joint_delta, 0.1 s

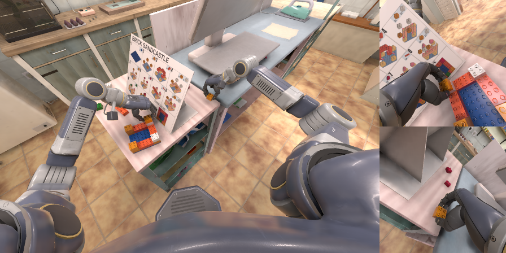R joints 51 73 -81 83 78 -60 -11, 575 -206 907, 0 0 -100, 79 62 0, 25, tips 15 27 124, 24 67 125, 7 67 125, -9 40 60, -21 40 54. L joints 43 53 -59 94 74 -87 -37, 478 120 913, 1 -1 -100, -30 96 -1, 25, tips 15 -27 124, 24 -67 125, 7 -67 124, -10 -43 56, -22 -42 51. Torso joints 541. Base. Camera 99 -13 1389, 53 -9 -84, -17 -99 0

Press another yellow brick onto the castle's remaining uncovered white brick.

R497502501496502498499485t504537484i497480493m499481492r500500498l500501499 L502491491492493503490485t505461482i497520493m498520492r500501500l501500500 T499 B500500500
